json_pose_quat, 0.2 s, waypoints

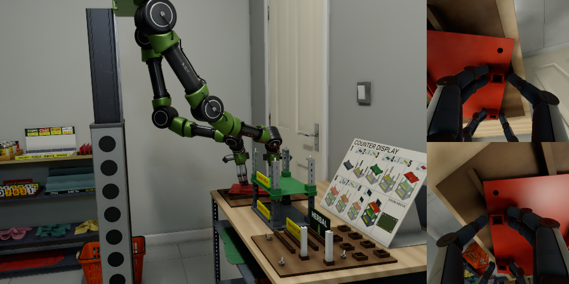R 596 23 46, 3 7 -100, -39 -92 -8, 32, tips 0 -25 145, 12 24 146, -12 24 147. L 473 77 46, 15 -7 -99, 39 92 -1, 32, tips 0 25 145, 12 -23 146, -12 -24 146. Base. Camera 17 -1551 474, 19 97 -14, 98 -19 -3
{"right": {"position": [0.596, 0.023, 0.046], "rotation": [0.038, -0.979, 0.198, -0.009], "gripper": 0.032, "thumb": [0.000, -0.025, 0.145], "index": [0.012, 0.024, 0.146], "middle": [-0.012, 0.024, 0.147]}, "left": {"position": [0.473, 0.077, 0.046], "rotation": [0.078, 0.199, 0.977, -0.019], "gripper": 0.032, "thumb": [0.000, 0.025, 0.145], "index": [0.012, -0.023, 0.146], "middle": [-0.012, -0.024, 0.146]}, "base": [0.000, 0.000, 0.000]}

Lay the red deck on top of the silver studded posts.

{"right": {"gripper": 0.022, "thumb": [0.000, -0.020, 0.145], "index": [0.012, 0.020, 0.146], "middle": [-0.012, 0.018, 0.147]}, "left": {"position": [0.473, 0.077, 0.045], "gripper": 0.023, "thumb": [0.000, 0.020, 0.145], "index": [0.012, -0.019, 0.146], "middle": [-0.012, -0.019, 0.146]}}
